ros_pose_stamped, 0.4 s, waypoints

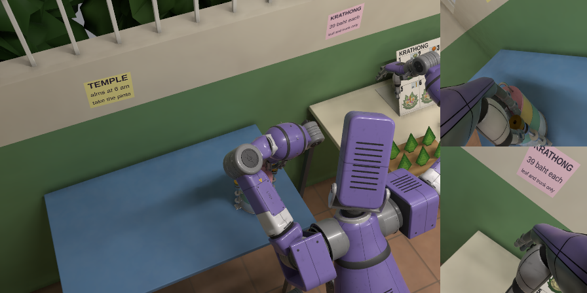R 544 -466 294, 0 0 -100, 100 0 0, 96, tips 15 -12 123, 21 106 124, 4 106 125, -13 107 122. L 454 67 186, 0 0 -100, -39 -92 0, 22, tips 15 -27 124, 24 -64 126, 6 -64 126, -10 -40 66. Base. Camera -338 601 1502, 57 -23 -79, -40 -92 -2
right_pose: {position: {x: 0.5438, y: -0.4663, z: 0.2942}, orientation: {x: -0.707, y: -0.707, z: 0.000, w: 0.000}}
right_gripper: {position: 0.0960}
right_thumb: {thumb_x: 0.0149, thumb_y: -0.0121, thumb_z: 0.1230}
right_index: {index_x: 0.0211, index_y: 0.1057, index_z: 0.1242}
right_middle: {middle_x: 0.0040, middle_y: 0.1063, middle_z: 0.1253}
right_ring: {ring_x: -0.0125, ring_y: 0.1067, ring_z: 0.1216}
left_pose: {position: {x: 0.4537, y: 0.0670, z: 0.1861}, orientation: {x: 0.980, y: -0.197, z: -0.001, w: 0.002}}
left_gripper: {position: 0.0221}
left_thumb: {thumb_x: 0.0154, thumb_y: -0.0271, thumb_z: 0.1242}
left_index: {index_x: 0.0242, index_y: -0.0642, index_z: 0.1258}
left_middle: {middle_x: 0.0060, middle_y: -0.0641, middle_z: 0.1256}
left_ring: {ring_x: -0.0098, ring_y: -0.0398, ring_z: 0.0660}
base: {forward: 0.0000, left: 0.0000, turn_left: 0.000}

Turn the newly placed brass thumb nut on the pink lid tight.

right_pose: {position: {x: 0.5437, y: -0.4663, z: 0.2946}, orientation: {x: -0.707, y: -0.707, z: 0.000, w: 0.000}}
right_thumb: {thumb_x: 0.0149, thumb_y: -0.0120, thumb_z: 0.1231}
right_index: {index_x: 0.0211, index_y: 0.1056, index_z: 0.1243}
right_ring: {ring_x: -0.0126, ring_y: 0.1067, ring_z: 0.1216}
left_pose: {position: {x: 0.4537, y: 0.0669, z: 0.1858}, orientation: {x: 0.837, y: -0.547, z: -0.003, w: 0.001}}
left_gripper: {position: 0.0033}
left_thumb: {thumb_x: 0.0178, thumb_y: -0.0549, thumb_z: 0.1137}
left_index: {index_x: 0.0220, index_y: -0.0492, index_z: 0.1203}
left_middle: {middle_x: 0.0060, middle_y: -0.0507, middle_z: 0.1184}
left_ring: {ring_x: -0.0098, ring_y: -0.0404, ring_z: 0.0617}
